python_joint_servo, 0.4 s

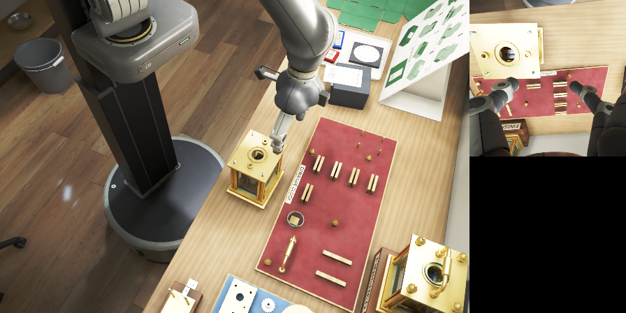R joints 9 25 22 115 -26 49 -91, 529 88 191, -1 1 -100, -16 99 1, 91, tips 0 -64 176, 30 124 157, 0 50 178, -30 125 157. Torso joints 873. Base. Camera 799 -410 885, -38 41 -83, 75 66 -1
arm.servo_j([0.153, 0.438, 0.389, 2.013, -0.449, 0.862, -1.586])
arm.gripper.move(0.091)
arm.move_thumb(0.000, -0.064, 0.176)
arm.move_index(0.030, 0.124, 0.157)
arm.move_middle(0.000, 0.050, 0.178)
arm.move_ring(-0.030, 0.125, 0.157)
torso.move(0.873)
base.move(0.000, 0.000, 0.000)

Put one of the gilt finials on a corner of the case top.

arm.servo_j([0.056, 0.500, 0.377, 1.941, -0.469, 0.867, -1.459])
arm.gripper.move(0.060)
arm.move_thumb(0.000, -0.050, 0.176)
arm.move_middle(0.000, 0.031, 0.178)
arm.move_ring(-0.030, 0.125, 0.156)
